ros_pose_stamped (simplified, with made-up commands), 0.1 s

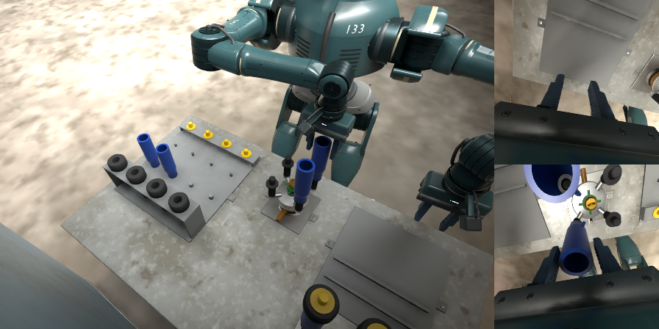R 349 87 980, -1 0 -100, -8 -100 0, 53. L 416 367 950, 1 0 -100, -4 -100 0, 40. Base. Camera 868 186 1537, -54 -34 -77, -48 88 -5
right_pose: {position: {x: 0.3493, y: 0.0869, z: 0.9798}, orientation: {x: -0.999, y: 0.042, z: 0.003, w: 0.002}}
right_gripper: {position: 0.0534}
left_pose: {position: {x: 0.4161, y: 0.3667, z: 0.9497}, orientation: {x: -1.000, y: 0.018, z: -0.006, w: 0.000}}
left_gripper: {position: 0.0399}
base: {forward: 0.0000, left: 0.0000, turn_left: 0.000}

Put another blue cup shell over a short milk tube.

right_pose: {position: {x: 0.3493, y: 0.0869, z: 1.0068}, orientation: {x: -0.999, y: 0.042, z: 0.003, w: 0.002}}
base: {forward: -0.0001, left: 0.0000, turn_left: 0.000}
